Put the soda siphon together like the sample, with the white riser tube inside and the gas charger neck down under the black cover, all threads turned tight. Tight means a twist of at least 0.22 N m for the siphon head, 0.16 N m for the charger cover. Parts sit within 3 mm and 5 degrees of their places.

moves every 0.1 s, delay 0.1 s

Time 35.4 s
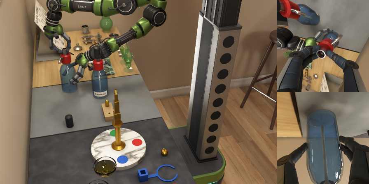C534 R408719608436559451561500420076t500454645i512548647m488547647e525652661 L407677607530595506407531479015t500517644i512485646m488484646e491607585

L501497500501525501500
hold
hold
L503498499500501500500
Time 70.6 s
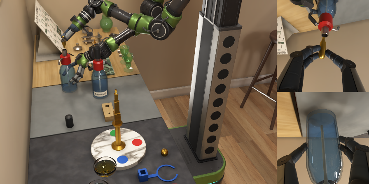C534 R408719608436559451561500421076t500454645i512547646m488546646e521644659 L410662608430571511485500401010t500513645i512486646m488486647e529636584

hold
hold
hold
L502498499
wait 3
L499502497501500497500
L496505495502500495500
L496509495502500494500
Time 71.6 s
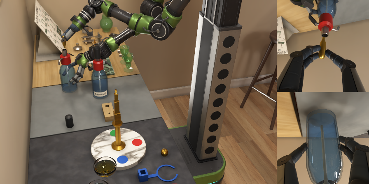C534 R408719608436559451561500421076t500454645i512547646m488546646e521644659 L410662608431571511485500401010t500513645i512486646m488486647e529636583

L498512497
L501514498
L502514500
L502515500
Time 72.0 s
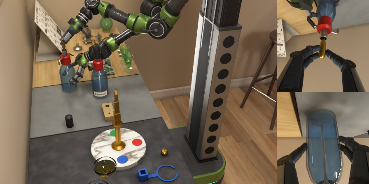C534 R408719608436559451561500421076t500454645i512547646m488546646e521644659 L408666607434574512485503401010t500513645i512486646m488486647e527635583

L502514500
L502510500
hold
hold
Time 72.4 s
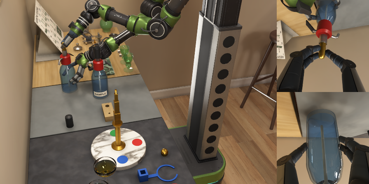C534 R408719608436559451561500421076t500454645i512547646m488546646e521644659 L408670607435575512485503401010t500513645i512486646m488486647e527636583

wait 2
L501499499t500497499i500502499m500504499
L501499499501500500500t500499500i500501500m500501500
Lt500502500i500498500m500498500
L503496499500500500500t500503500i500497500m500497500
